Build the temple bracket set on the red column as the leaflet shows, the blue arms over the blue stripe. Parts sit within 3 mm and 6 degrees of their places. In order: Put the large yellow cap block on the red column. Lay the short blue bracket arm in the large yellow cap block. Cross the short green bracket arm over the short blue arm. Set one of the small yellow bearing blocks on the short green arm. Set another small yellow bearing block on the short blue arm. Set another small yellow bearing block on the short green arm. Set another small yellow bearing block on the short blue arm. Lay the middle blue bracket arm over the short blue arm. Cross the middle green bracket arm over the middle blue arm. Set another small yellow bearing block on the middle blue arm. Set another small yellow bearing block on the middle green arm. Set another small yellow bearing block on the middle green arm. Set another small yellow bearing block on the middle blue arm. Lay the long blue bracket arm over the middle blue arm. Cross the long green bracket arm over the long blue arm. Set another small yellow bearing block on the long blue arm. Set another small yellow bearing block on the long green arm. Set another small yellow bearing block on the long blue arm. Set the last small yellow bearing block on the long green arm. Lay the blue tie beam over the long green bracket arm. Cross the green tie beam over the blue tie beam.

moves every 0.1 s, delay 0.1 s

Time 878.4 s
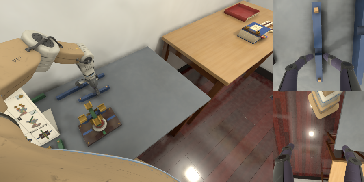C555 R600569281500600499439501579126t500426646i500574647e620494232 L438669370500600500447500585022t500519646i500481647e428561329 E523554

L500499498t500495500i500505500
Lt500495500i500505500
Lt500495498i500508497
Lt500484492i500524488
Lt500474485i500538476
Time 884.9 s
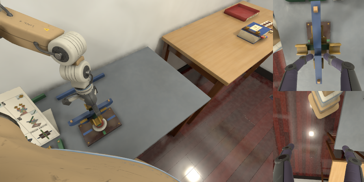C555 R600569281500600499439501579126t500426646i500574647e620494232 L454630319499600497442502581027t500522645i500479646e409534329 E523554

hold
L500495499
L500490499
L499482499500501500500
L496476500500504500500t500502500i500499500
L488474503500510500500
L479473507500517500500
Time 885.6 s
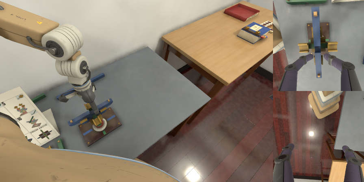C555 R600569281500600499439501579126t500426646i500574647e620494232 L453624319499600497444502583027t500522645i500478646e407530328 E523554

L474472509500524500500i500499500e474481483
L475469510501528500500t500500501e475478481
L484467508501529500500e485479485
L495467505501529500500e495477490
L512475500501528500500e512477501
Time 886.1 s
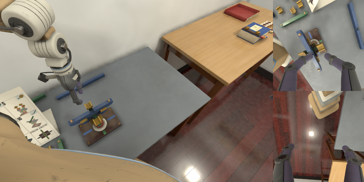C555 R600569281500600499439501579126t500426646i500574647e620494232 L443609324499600498483501598030t500524646i500477646e395521319 E523554

L524488495500527500500
L527505492500527500500
L524519492500526500500
L516527493501523499500
L508528496501518499500
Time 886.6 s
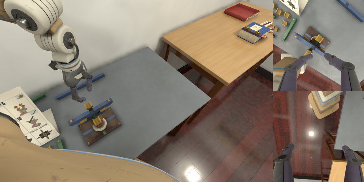C555 R600569282500600499439501579126t500426646i500574647e620494232 L452606323499600499532501595030t500524646i500477646e404515324 E523554

L502520497500511499500
L500512498500506499500
hold
hold
L500499499
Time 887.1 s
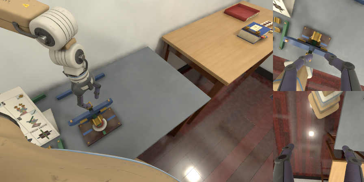C555 R600569281500600499439501579126t500426646i500574647e620494232 L455616322500600500550500587030t500524646i500477646e408521327 E523554

hold
hold
B501499505
B501498514
B502496525
B503494535
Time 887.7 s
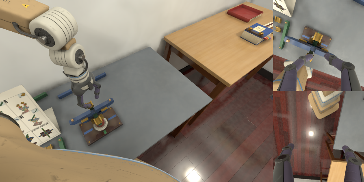C555 R600569281500600499439500579126t500426646i500574647e620494231 L455616322500600500549500587030t500524646i500477646e409521328 E523554

B505492545
B506491554
B507490562
B507489567
B508488575
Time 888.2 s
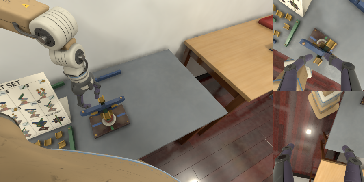C555 R600569281500600499439501579126t500426646i500574647e619494229 L455616322500600500549500587030t500524646i500477646e410521329 E523554

B508487577
B509487581
B509486585
B509487583
B509487583
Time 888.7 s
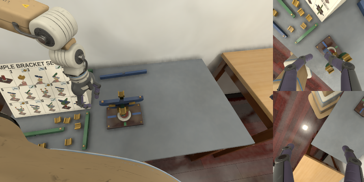C555 R600569281500600499439501579126t500426646i500574647e619494228 L455616322500600500549500587030t500524646i500477646e410521330 E523554

B509487579
B508487575
B507489570
B507490565
B506491556
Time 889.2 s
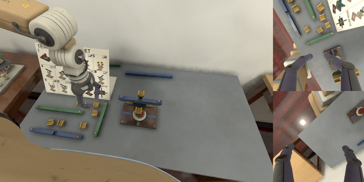C555 R600569281500600499439501579126t500426646i500574647e619494229 L454616322500600500549500587030t500524646i500477646e409521329 E523554

B505492548
B504493540
B503495529
B502497519
B501498509
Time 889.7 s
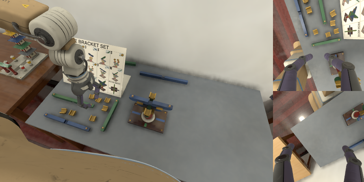C555 R600569281500600499439501579126t500426646i500574647e619494231 L454616322500600500549500587030t500524646i500477646e408521328 E523554

hold
hold
hold
hold
L500501499500502500500
L501505500500504500500
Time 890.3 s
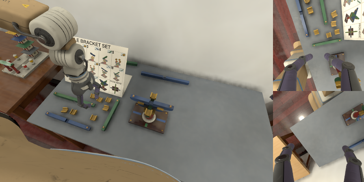C555 R600569281500600499439500579126t500426646i500574647e620494232 L455616322500600500549500587030t500524646i500477646e408521327 E523554

L502511501500509500500
L504517502500515500500
L505522503500521500500
L505525503501526500500
L505525503501529499500
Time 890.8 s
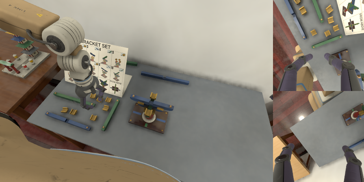C555 R600569281500600499439500579126t500426646i500574647e620494232 L456624323500600499567501574030t500524646i500477646e411526329 E523554

L505525503501531499500e507522504
L505525503500531500500e508522504
Re499502502 L505524502500531500500e511518504
L506524503501532500500
L506524503501531499500
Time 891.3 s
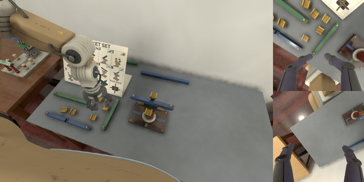C555 R600568281500600499439500579126t500426646i500574647e620494232 L459638325500600499597501523030t500524646i500477646e418537332 E523554

L505526502500530499500e507522500
L504525502500528500500e507521500
L504524502501524500500e508518500
L504521502501519499500
L503514501500513499500
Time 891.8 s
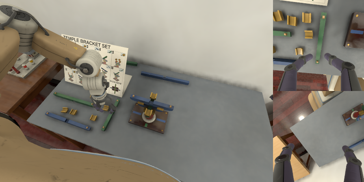C555 R600569281500600499439501579126t500426646i500574647e620494232 L462651327499600500598500478030t500524646i500477646e421546332 E523554

L501507500500507500500
L500502499
hold
hold
hold
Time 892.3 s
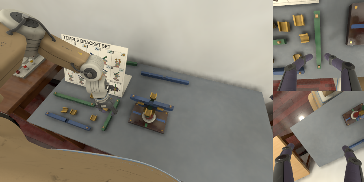C555 R600569281500600499439500579126t500426646i500574647e620494232 L462656327500600500594500466030t500524646i500477646e423549332 E523554

hold
hold
L499498500
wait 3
L500503499
L499508499
L499514498
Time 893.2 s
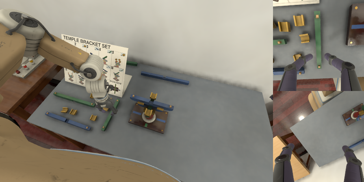C555 R600569281500600499439500579126t500426646i500574647e620494232 L462656328500600500594500466030t500524646i500477646e423549332 E523554

L499518498
L500519499e500519495
L499517499
L499513499
L500509499t500494500i500505500
